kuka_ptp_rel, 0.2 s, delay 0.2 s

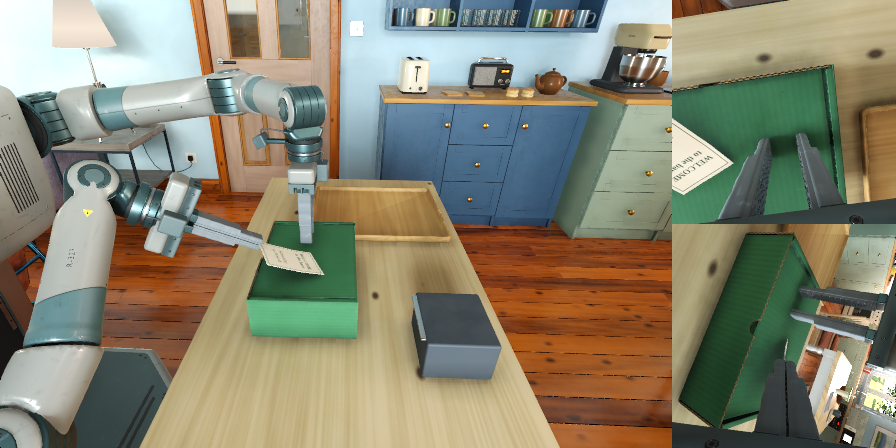R joints 58 24 -54 137 21 -102 142, 615 -43 141, 83 27 -49, 45 22 87, 0. L joints 97 17 -90 75 96 -93 58, 697 67 96, 0 0 -100, -1 100 0, 30. Torso joints 545. Base. Camera 784 -593 497, -3 87 -50, 100 4 1

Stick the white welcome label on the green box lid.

R: PTP_REL {A1 -0.36, A2 -0.26, A3 0.48, A4 0.00, A5 -0.14, A6 -0.21, A7 -0.50}
L: GRIP(30.1)
